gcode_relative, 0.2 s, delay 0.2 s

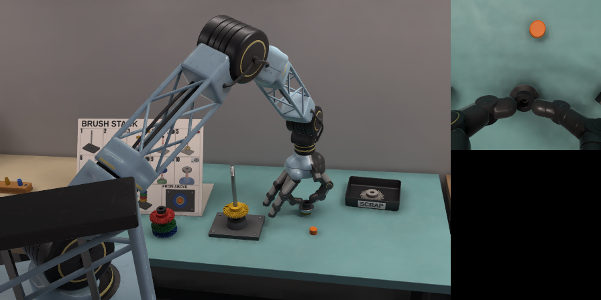R 534 -604 43, 0 0 -100, -2 100 0, 18, tips 0 -24 158, 30 112 167, 0 17 160, -30 113 167. Camera -808 -191 975, 88 -12 -47, -18 -98 -8

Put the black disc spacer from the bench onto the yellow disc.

G91 G1 X-0.5 Y7.8 Z45.2 A0.0 B0.0 C0.0 S3.4
M100 (thumb) 0.0 1.2 -0.8
M100 (index) 0.0 -5.4 2.4
M100 (middle) 0.0 -2.4 -1.2
M100 (ring) 0.0 -1.0 0.7
